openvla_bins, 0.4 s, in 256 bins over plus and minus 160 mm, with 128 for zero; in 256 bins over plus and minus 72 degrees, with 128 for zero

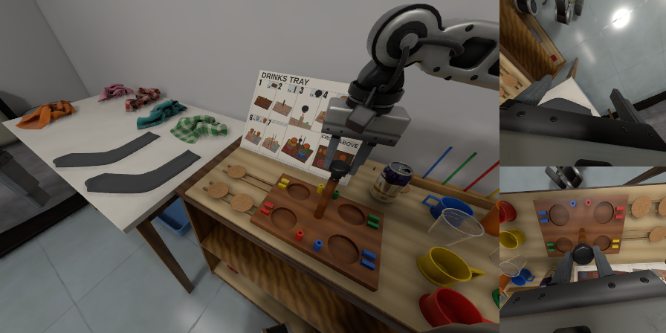R 183 -3 358, -1 75 66, -93 -26 28, 38. L -359 53 243, 0 75 66, -98 15 -16, 110. Base. Head -13 41. Camera 443, 0 -75 -66

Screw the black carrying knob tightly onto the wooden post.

129 129 131 128 128 128 65 128 128 128 128 128 128 255 128 128 128 128 128
